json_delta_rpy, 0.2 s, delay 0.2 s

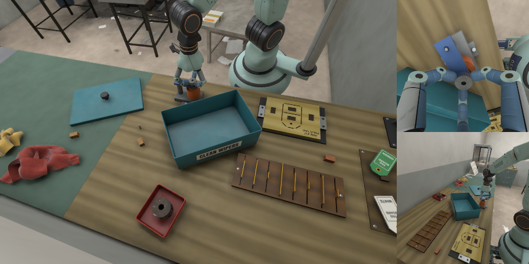R 305 -135 93, -1 -2 -100, -77 63 0, 28, tips 0 -21 133, 21 11 133, -18 11 133. Base. Camera 747 232 619, -42 -35 -84, -56 83 -6

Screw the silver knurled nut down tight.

{"arm": {"rotation": {"roll": 0.0, "pitch": 0.0, "yaw": -6.8}, "grip": 0.07, "thumb": {"thumb_x": 0.0, "thumb_y": 4.5, "thumb_z": -1.8}, "index": {"index_x": -5.5, "index_y": -2.2, "index_z": -3.4}, "middle": {"middle_x": 4.7, "middle_y": -2.5, "middle_z": -3.8}}}
